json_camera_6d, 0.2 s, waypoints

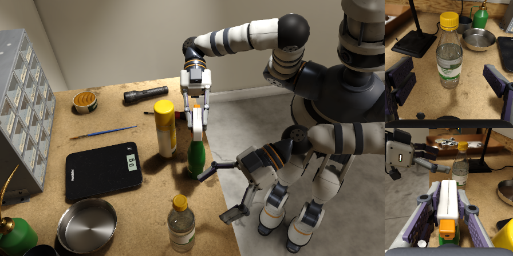R 12 -15 824, 3 92 -39, -100 3 -2, 24. L 46 159 720, -82 57 4, -44 -67 61, 104. Camera 811, 0 -67 -74
{"right": {"position": [0.012, -0.015, 0.824], "rotation": [0.005, -0.385, -0.923, -1.000, 0.026, -0.016], "gripper": 0.024}, "left": {"position": [0.046, 0.159, 0.720], "rotation": [-0.373, -0.479, -0.794, -0.436, -0.665, 0.606], "gripper": 0.104}}

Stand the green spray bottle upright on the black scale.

{"right": {"position": [0.012, -0.025, 0.813], "rotation": [0.009, -0.389, -0.921, -1.000, 0.024, -0.019], "gripper": 0.020}, "left": {"position": [0.046, 0.158, 0.720], "rotation": [-0.375, -0.480, -0.793, -0.435, -0.665, 0.608], "gripper": 0.104}}
